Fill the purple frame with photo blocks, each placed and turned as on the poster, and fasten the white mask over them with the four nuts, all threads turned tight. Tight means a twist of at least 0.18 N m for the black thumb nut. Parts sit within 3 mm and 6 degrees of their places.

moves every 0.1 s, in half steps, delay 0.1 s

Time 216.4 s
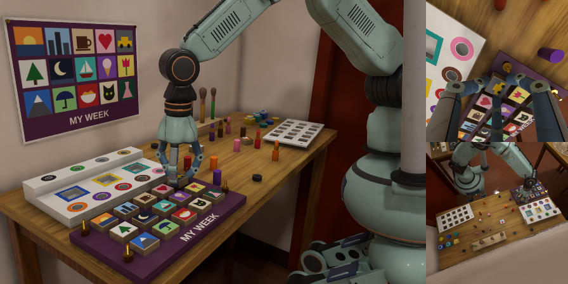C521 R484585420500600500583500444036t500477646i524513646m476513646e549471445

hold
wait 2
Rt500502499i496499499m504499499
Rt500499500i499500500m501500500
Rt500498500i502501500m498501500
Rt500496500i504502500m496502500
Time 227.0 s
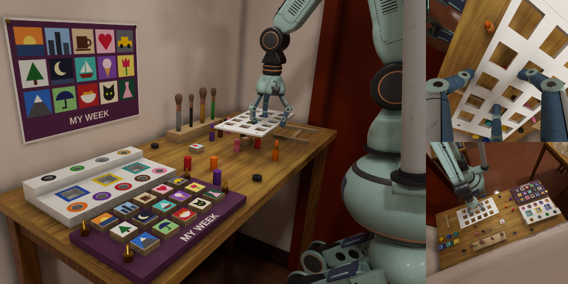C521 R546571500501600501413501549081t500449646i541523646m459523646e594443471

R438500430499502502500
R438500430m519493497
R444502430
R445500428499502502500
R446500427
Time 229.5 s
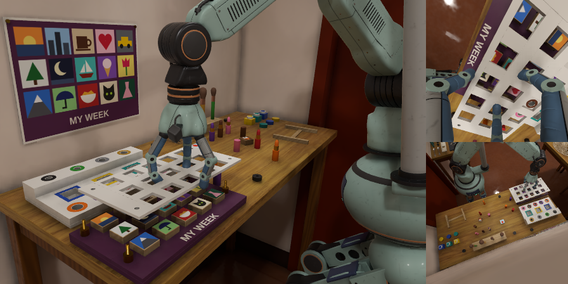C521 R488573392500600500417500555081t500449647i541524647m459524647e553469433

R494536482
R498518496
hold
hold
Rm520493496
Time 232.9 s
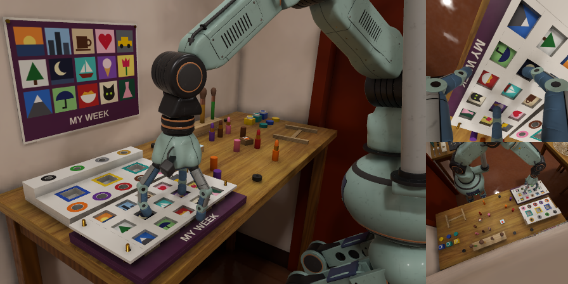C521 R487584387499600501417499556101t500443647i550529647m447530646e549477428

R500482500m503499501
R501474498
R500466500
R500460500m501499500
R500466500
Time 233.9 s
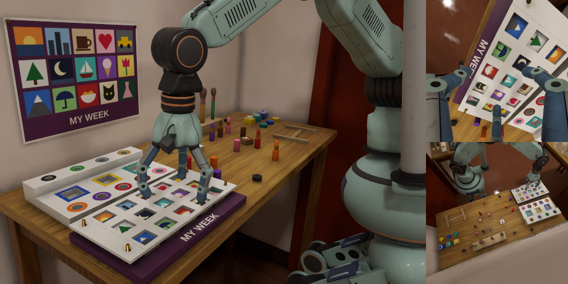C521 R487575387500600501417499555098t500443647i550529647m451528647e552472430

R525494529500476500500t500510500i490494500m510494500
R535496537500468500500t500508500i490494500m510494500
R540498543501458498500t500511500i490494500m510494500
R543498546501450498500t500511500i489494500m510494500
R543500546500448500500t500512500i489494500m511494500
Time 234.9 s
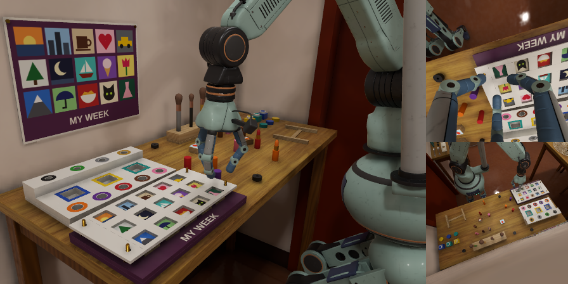C521 R507573410499600500403499477041t500471646i525514646m475514646e564457444

R536498541501446498500t500502499i497498499m502499499
R536500541501448498500t500506498i493496497m507496497
R538500542500448500500t500498501i505503502m495503502
R538500542500448500500m496502502
R540502543503446500500t500497502
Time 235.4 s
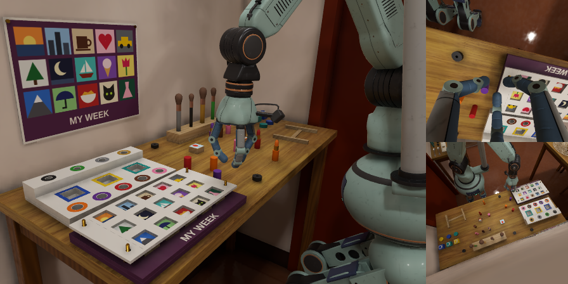C521 R517573422499600499426499433030t500475645i519511645m480511645e572451451

R541504544503446500500
R541506544500448500500
R540510546500448500500
R540518543503452500500
R536526541503456500500
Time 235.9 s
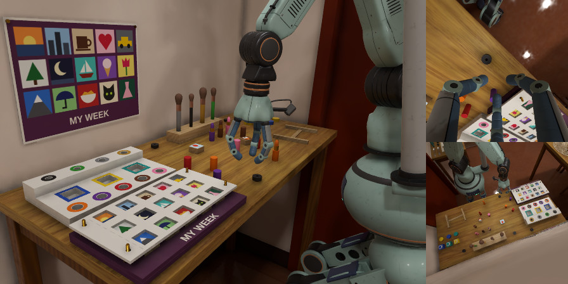C521 R528575434499600499467499406037t500473647i524514646m477513646e580447457

R527530530501468498500
R516532518500480500500
R508530509500488500500
R503526503
hold
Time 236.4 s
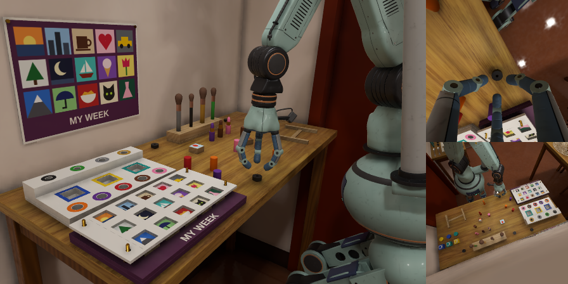C521 R533583440500600499490499401037t500473647i524514646m477513646e578448459

R500504500
hold
hold
R502510501
R504520501
R504526501
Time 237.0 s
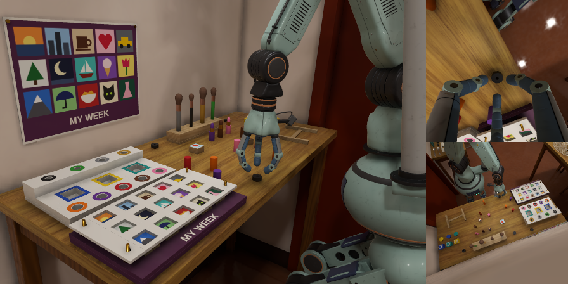C521 R534585440500600499490499401037t500473647i524514646m477513646e576449458

R502526501
R500524500
R500518500
hold
hold
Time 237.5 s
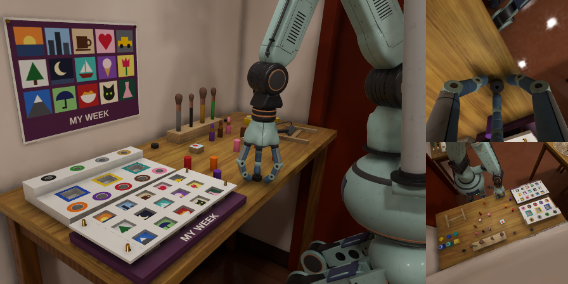C521 R534592440500600499490499401037t500473647i524514646m477513646e570452457

hold
Rt500505500i496498500m504498500
hold
Rt500505500i496498500
Rt500505500i496498500m504498500
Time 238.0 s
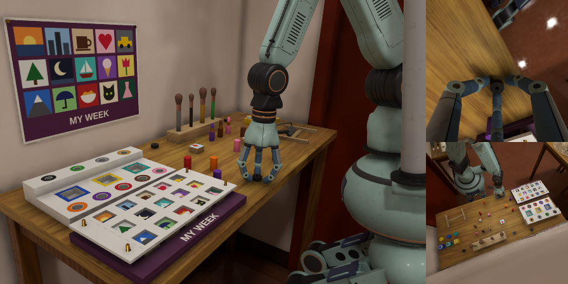C521 R534592440500600499490499401030t500477647i521512646m480512646e570452457

Rt500505500i496498500m504498500
Rt500505500i496498500m504498500
Rt500505500i496497500m504498500
Rt500501499i499499499m501499499
Rt500504498i495497497m505496497
Rt500507496i491494495m509494495
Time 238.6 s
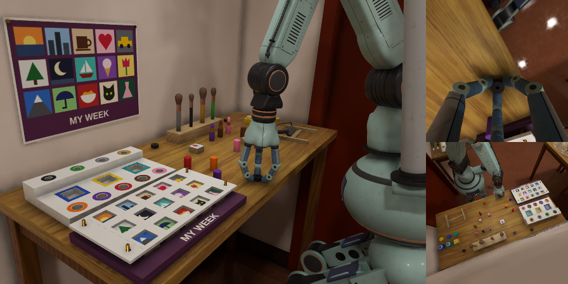C521 R534592440500600499490499401022t500483647i517510647m483510647e570452457

R500494500t500508496i490494495
R500484500i491495496
R497464497i492495496
R494442492500496500500
R487438484500474500500
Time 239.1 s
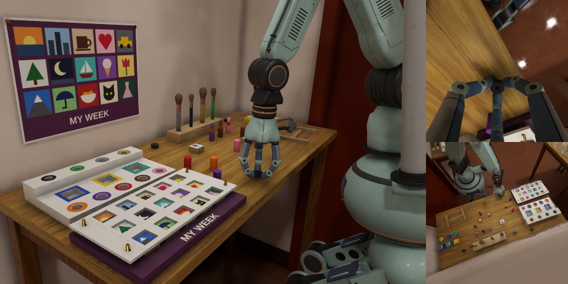C521 R534588440500600499489499401020t500483646i516510646m484510646e574450458

R481446476501442498500
R474462468501422498500
R471474463500416500500
R471484463500414500500
R473492464502412501500
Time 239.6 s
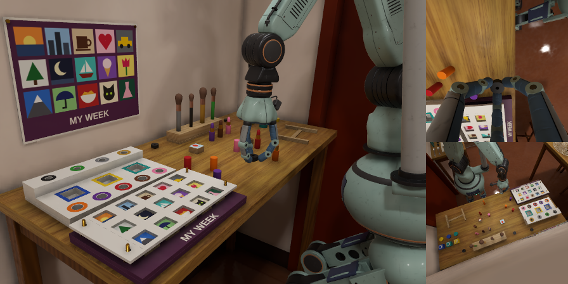C521 R528575433500600499542499409020t500483646i516510646m484510646e580447457

R471498466500414500500
R470498464500416500500
R471500463500414500500
R471500463499414502500
R471502463499418502500
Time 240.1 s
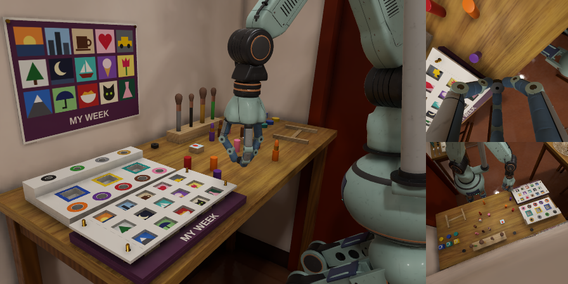C521 R521574423501600500595499469020t500483646i516510646m484510646e574450452

R471502463500424500500
R473506467500438500500
R479510475499456502500
R487510484499474502500
R495506493
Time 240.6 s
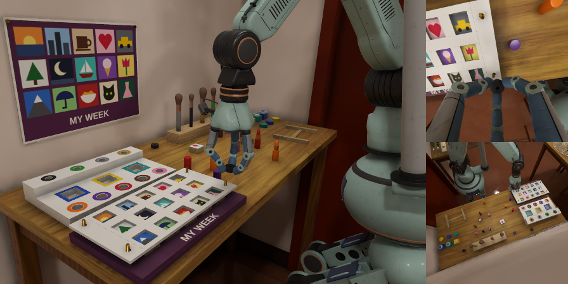C521 R513575414501600500595499532020t500483646i516510646m484510646e568454447

hold
hold
hold
R499500502
R495504503500502500500
R495508503
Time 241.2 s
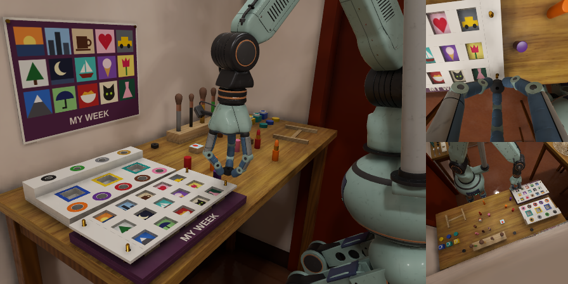C521 R512576413501600500593499536020t500483646i516510646m484510646e567455446

R495510503500502500500
R496510502
R499510502
R500510500
R500510500t500507497i493494496m509494496
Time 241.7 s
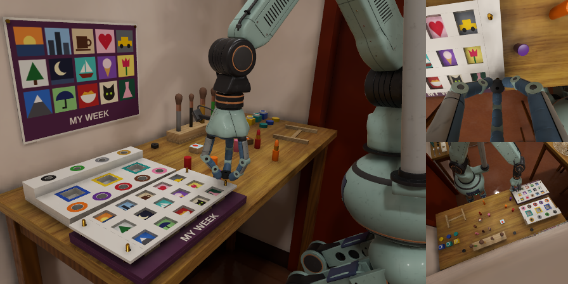C521 R511579414501600500594499534020t500483646i516510646m484510646e565456446

R500512500
R500512500
R500512500
R500500500
hold
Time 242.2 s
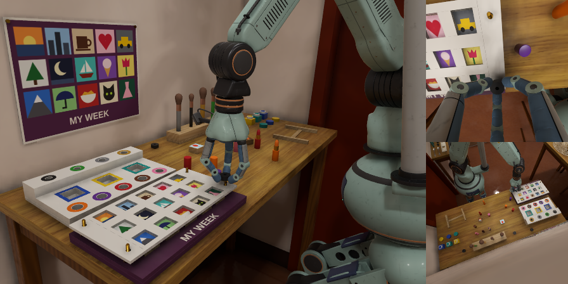C521 R511580414501600499594500534020t500483646i516509645m485509645e564457445

hold
hold
hold
hold
R501502498
R504502498
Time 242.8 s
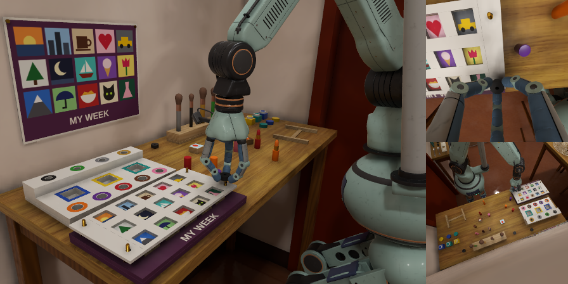C521 R511580414501600500594500534020t500483646i516509645m485509646e564457445

R504502498m507494496
R503502500
R500500503
R501500506
R499500504
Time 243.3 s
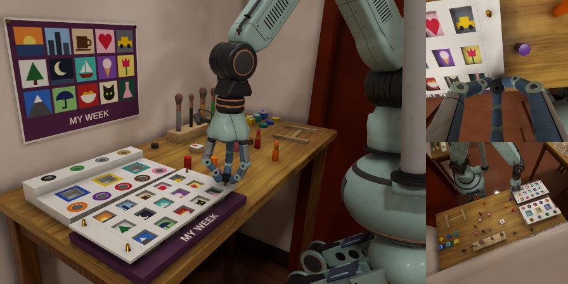C521 R512580413501600500594499534020t500482646i516509645m484509646e564456445

R497500503
R497500503
R496500502i494495498
R494500501
R496500499
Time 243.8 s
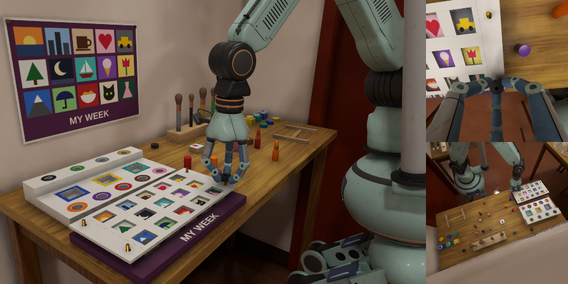C521 R511580414501600500594499534020t500483646i516509646m483509646e564457445

R497500497
R497500497
R498500496
R501500496
Ri493493496m509493496
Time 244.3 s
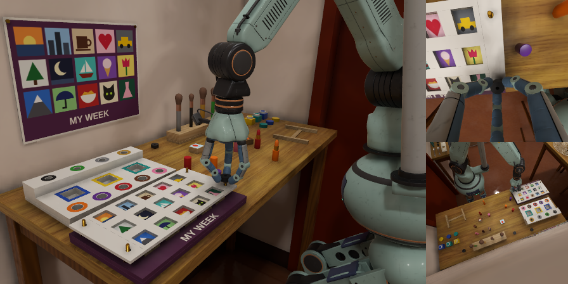C521 R511581413501600500594499534020t500483646i516510647m484510646e564457445

hold
hold
R500502500
hold
R502504501
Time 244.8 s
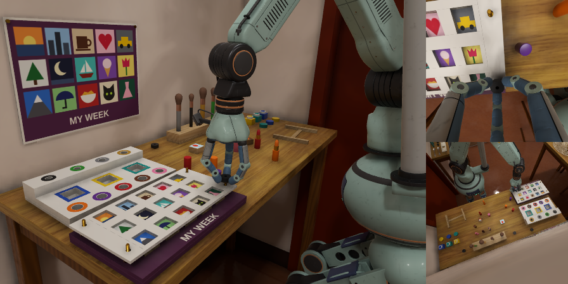C521 R512581413501600500594499534020t500483646i517509646m485509646e564457445

R502504501
R500506500
R500506500i492495496m507494496
hold
hold
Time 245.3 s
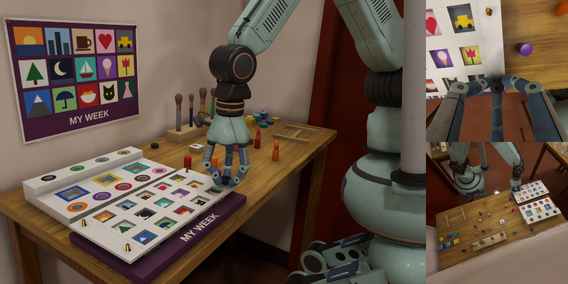C521 R512582413501600500594499534020t500482646i516509646m484509646e563457445

R498502499500550500500t500509496i491495495m508493495
R498502499500600500500t500510496i490494495m510492495
R500502500500618500500
R500502500498618499500
R500502500498618499500m509491494
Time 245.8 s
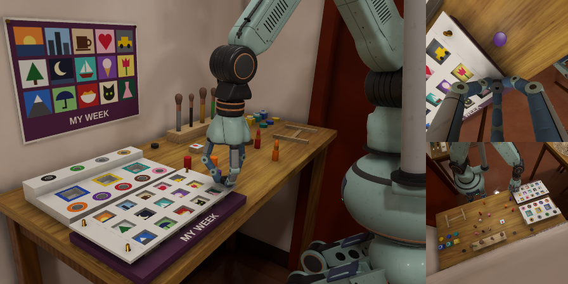C521 R512582413500600500594500465020t500483646i516509646m485509646e563457445

R500502500500618500500i489494495
R500502500500618500500
R500500500498618499500
R500500500498618499500
R500502500498618499500
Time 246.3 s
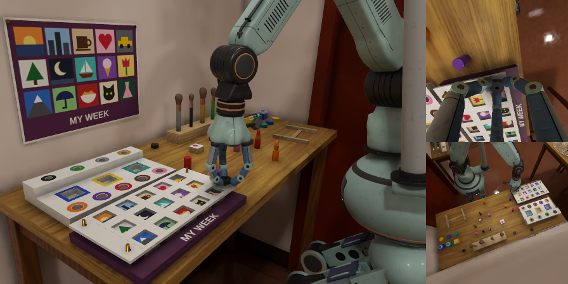C521 R512582413500600500509500400020t500483646i516509646m485509646e564457445

R500502500498618499500
R500500500498620499500
R500500500500618500500
R498500499500618500500
R498500499499618502500
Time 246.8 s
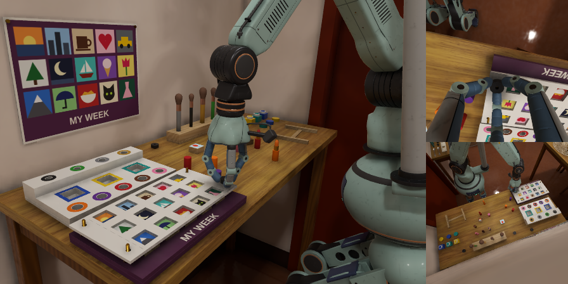C521 R512582413500600500414500449020t500483646i516509646m484509646e564457445

R500500500499618502500
R500500500497618500500
R500502500498618499500
R500500500498620499500
R498500499500620500500
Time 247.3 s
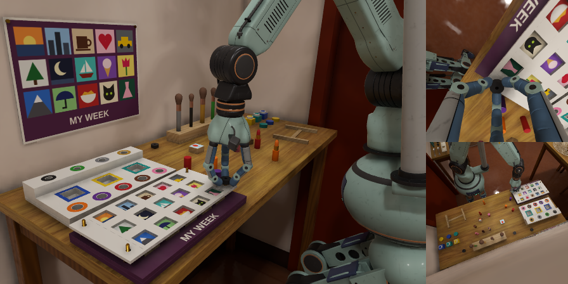C521 R512582413500600500416500555020t500483647i516509646m484509646e563457445

R500500500500618500500
R500500500499616502500t500511495i491493495
R500500500499618502500
R500500500498618499500
R498500499498618499500
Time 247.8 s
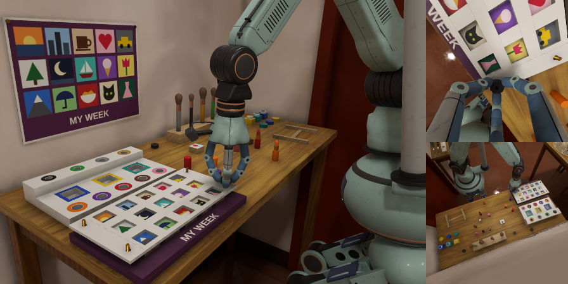C521 R512582413500600500513500599020t500483646i516509646m484509646e564457445

R498500499500610500500
R500500500500568500500
R500500500500524500500
hold
hold
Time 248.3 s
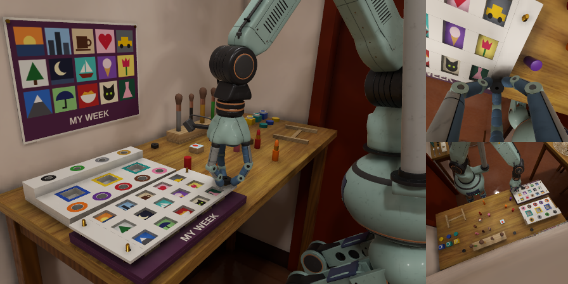C521 R512582413500600500570500571020t500483646i516509646m484509646e563457445

Rt500508496i493495496m507494496
R498498499500490500500t500503499i498498499m503498499
R498498499500448500500t500499500i501501500m499501500
R500500500500406500500t500497500i503501500m497501500
R500500500502386501500t500495500i504501500m496502500
R500500500502382501500
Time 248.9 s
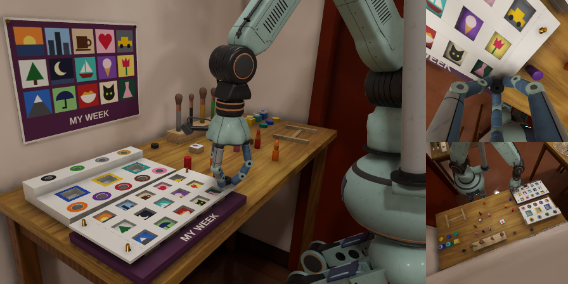C521 R512582413500600500539500592023t500481647i517511646m482510646e563457445

R500500500500382500500t500497500i502501500m499501500
R500500500501382498500t500498500m500501500
R500500500502382501500m500501500
R500500500502382501500t500499500
R502500501500382500500i501501500
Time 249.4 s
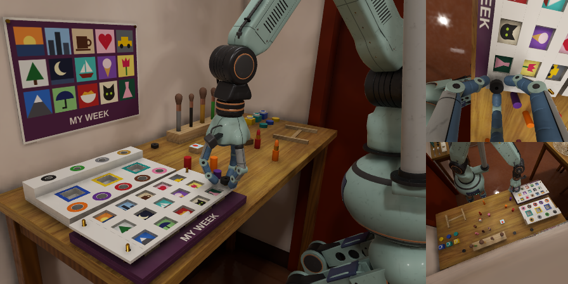C521 R512582413500600500434500575030t500476647i520511646m480512646e563457445

R500500500500384500500
R500500500502384501500
R500500500502380501500
R500500500503382500500
R500500500503382500500
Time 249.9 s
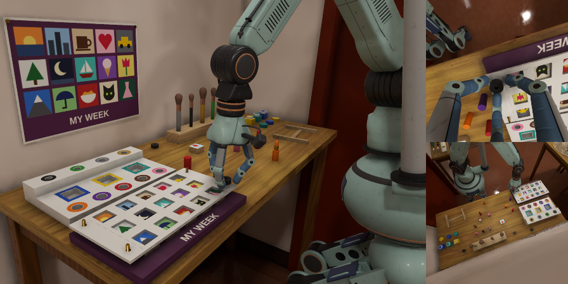C521 R512582413499600500404499473032t500476647i521512646m480512646e564457445

R500500500500382500500
R500500500500384500500
R500500500502382501500
R500500500502382501500
R500500500502380501500
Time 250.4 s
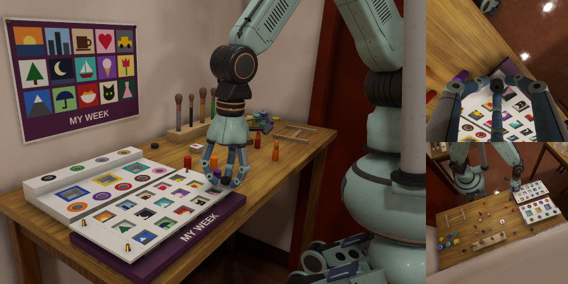C521 R512582413499600499482499402032t500476647i521512646m480512646e564457445

R500500500503382500500
R500500500503382500500
R500500500500382500500
R500500500500384500500
R500500500502382501500
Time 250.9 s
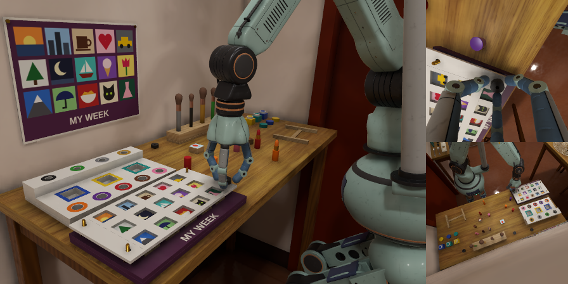C521 R512582413500600500581499442032t500476647i521512646m480512646e563457445

R500500500502382501500
R500500500500390500500
R500500500500430500500
hold
hold
